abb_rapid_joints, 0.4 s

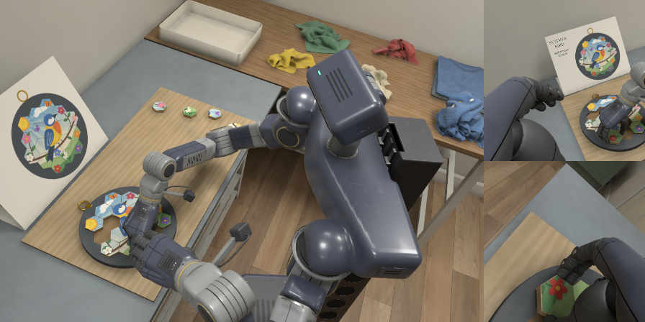R joints 29 48 -68 94 59 -74 -19, 466 -1 48, 0 1 -100, 37 93 1, 44, tips 15 15 125, 24 74 126, 7 74 126, -10 42 57, -22 41 52. L joints 62 76 -23 108 105 -102 29, 377 217 384, -2 -50 -87, -89 41 -21, 96, tips 15 12 123, 21 -106 124, 4 -106 125, -13 -107 122, -28 -104 102. Torso joints 528. Base. Camera 345 646 1122, -11 -67 -73, -99 2 13
T_ROB_R: MoveAbsJ [29.3,48.2,-67.8,94.2,59.2,-73.6,-19.1], vmax, fine, tool0;
T_ROB_R: g_MoveTo 44.2;
T_ROB_R: Set_thumb [15.4,14.9,124.8];
T_ROB_R: Set_index [23.8,74.2,125.6];
T_ROB_R: Set_middle [6.6,74.1,125.7];
T_ROB_R: Set_ring [-9.7,42.4,57.0];
T_ROB_R: Set_little [-21.8,41.2,52.1];
T_ROB_L: MoveAbsJ [62.2,75.9,-23.3,107.5,105.1,-101.9,28.5], vmax, fine, tool0;
T_ROB_L: g_MoveTo 96.0;
T_ROB_L: Set_thumb [15.1,12.0,123.1];
T_ROB_L: Set_index [21.1,-105.7,124.2];
T_ROB_L: Set_middle [4.0,-106.2,125.3];
T_ROB_L: Set_ring [-12.5,-106.9,121.5];
T_ROB_L: Set_little [-28.1,-104.4,102.2];
Set_torso [528.0];
Set_base [0.0,0.0,0.0];

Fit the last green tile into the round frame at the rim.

T_ROB_R: MoveAbsJ [29.6,47.5,-68.1,93.3,58.9,-72.8,-20.3], vmax, fine, tool0;
T_ROB_R: g_MoveTo 29.8;
T_ROB_R: Set_thumb [15.3,22.7,123.5];
T_ROB_R: Set_index [23.6,70.6,125.1];
T_ROB_R: Set_middle [6.4,70.8,124.2];
T_ROB_R: Set_ring [-9.8,41.7,57.6];
T_ROB_R: Set_little [-21.3,40.4,52.9];
Set_base [-0.1,0.0,0.0];
